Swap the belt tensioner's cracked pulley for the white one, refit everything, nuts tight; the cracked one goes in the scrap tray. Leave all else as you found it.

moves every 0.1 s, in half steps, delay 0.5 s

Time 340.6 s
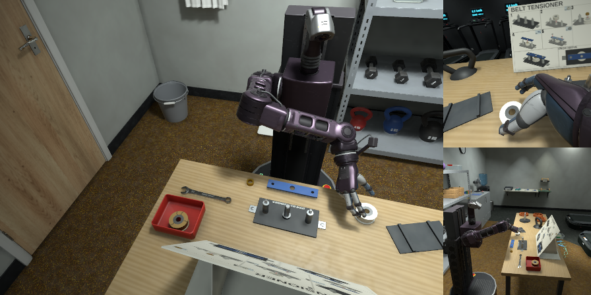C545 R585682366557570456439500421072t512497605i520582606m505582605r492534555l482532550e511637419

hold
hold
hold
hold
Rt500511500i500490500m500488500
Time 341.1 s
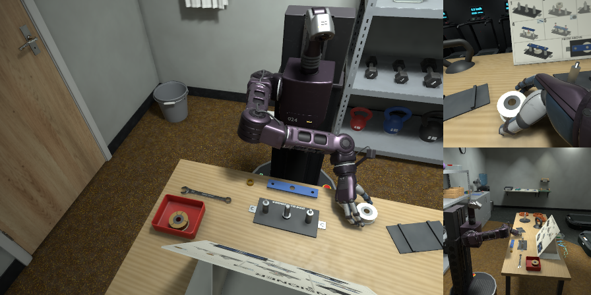C545 R585689366557569456438500421072t512497605i520582606m505582605r492534555l482532550e511646417

hold
Rt500510500i500491500m500488500
Rt500509500i500491500m500488500
Rt500510500i500490500m500495500
Rt500498500i500501500
Rt501506499i499500499m500498499
Rt501515498i499496499m500493498r500500498l501501498
Rt502522497i499491499m500491497
Rm500490497r500500498
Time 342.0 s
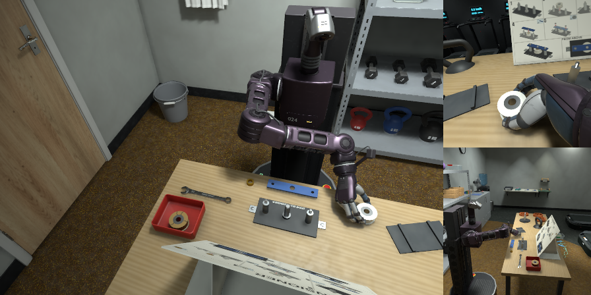C545 R585689366557569456438500421047t512508605i521570606m505566606r492534555l482532550e511646417

Rt501522496i499488499m500487497r500500498l500500498
Rm500486497r500500498
R502496501r500500498l500500498
R502488501r500500498l500500498
R493466503500510500500
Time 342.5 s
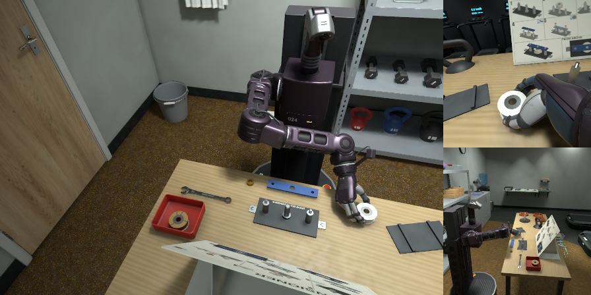C545 R585689366557570456438500421045t513510605i520569605m505567605r492534553l483533548e511646417

R478438505502528501500i499490499r500500498l500501498e516442512
R456428506502544501500e531390530
R432436508502558501500r500501498e540364550
R411450507503564502500e539376559
R400464507503564502500e534404556
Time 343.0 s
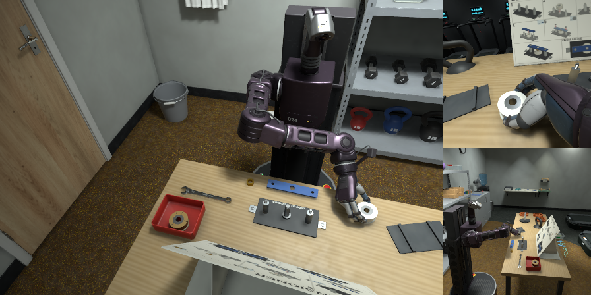C545 R585686366555570454436500423044t513510605i520568605m505566605r492534550l482533545e511644417

R394478505503562502500e526430549
R392490504503560502500t500522496r500501499l500501499e519452538
R392496504503556502500e511468528
R393500503503550502500e501480517
R407504502502540501500e494490510
